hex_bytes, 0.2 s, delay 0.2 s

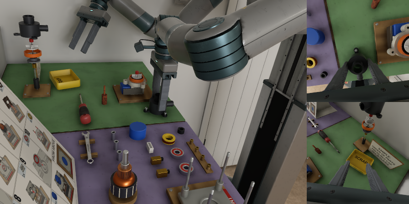R -261 350 1025, -33 78 -52, -84 0 54, 54. L 62 447 816, 0 100 0, -30 0 95, 61. Base. Camera 484, 5 48 88, 100 -10 0

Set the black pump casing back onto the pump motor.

80080080080080080094E85B90261A800800800999800800800
